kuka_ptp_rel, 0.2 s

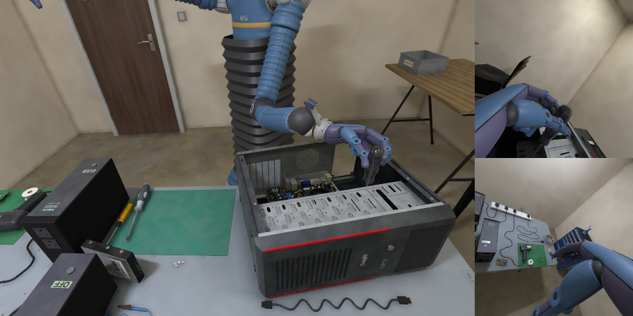R joints 106 19 -83 75 -109 85 -124, 870 12 628, 0 0 -100, 100 0 0, 116, tips 15 -27 139, 23 111 142, 6 111 142, -11 112 137. L joints 27 -1 56 99 -74 -41 126, 523 904 239, 55 82 -19, 82 -57 -7, 29, tips 15 -22 145, 24 -66 142, 6 -65 142, -9 -36 58. Torso joints 469. Camera 1057 1096 598, -50 -67 -55, -76 64 -9

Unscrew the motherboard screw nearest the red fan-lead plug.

R: PTP_REL {A1 0.00, A2 0.07, A3 0.00, A4 0.12, A5 -0.01, A6 0.00, A7 0.04}
L: PTP_REL {A1 -0.05, A2 0.15, A3 -0.10, A4 0.73, A5 1.71, A6 0.26, A7 -1.82}
L: GRIP(13.9)
L: SET_thumb({thumb_x 0.2, thumb_y -1.1, thumb_z -0.3})
L: SET_middle({middle_x 0.7, middle_y -1.1, middle_z 1.0})
